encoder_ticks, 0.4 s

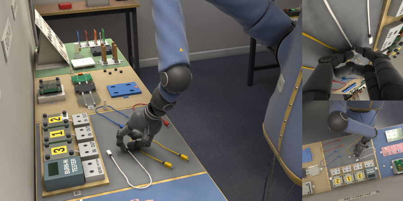R joints 129 0 -134 129 -66 -8 -151, 656 -83 24, 47 -34 -81, 87 4 49, 0, tips 0 -7 171, 15 16 178, -15 -25 119. Torso joints 567. Base. Camera 579 1049 720, -1 -91 -42, -100 2 -4
3521,2049,522,3513,1297,1960,334,0,0,-7,171,15,16,178,-15,-25,119,567,0,0,2048

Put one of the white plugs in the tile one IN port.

3517,2048,520,3511,1299,1959,332,0,0,-23,171,15,29,177,-15,-25,119,566,0,0,2048
